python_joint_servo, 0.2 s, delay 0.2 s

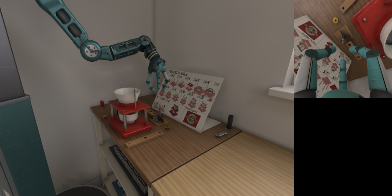R joints 39 26 78 -35 -78 -120, 426 -364 206, 7 -6 -100, 16 99 -5, 41, tips 0 -30 152, 24 14 151, -24 14 151. Torso joints 842. Base. Camera -310 -681 420, 84 44 -32, 46 -89 -1
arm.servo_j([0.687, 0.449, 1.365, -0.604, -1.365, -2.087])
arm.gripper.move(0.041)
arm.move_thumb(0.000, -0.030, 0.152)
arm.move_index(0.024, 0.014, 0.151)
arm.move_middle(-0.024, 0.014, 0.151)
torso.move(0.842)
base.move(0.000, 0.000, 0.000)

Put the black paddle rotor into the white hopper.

arm.servo_j([0.690, 0.480, 1.195, -0.628, -1.256, -1.999])
arm.gripper.move(0.026)
arm.move_thumb(0.000, -0.025, 0.151)
arm.move_index(0.019, 0.011, 0.151)
arm.move_middle(-0.019, 0.011, 0.151)
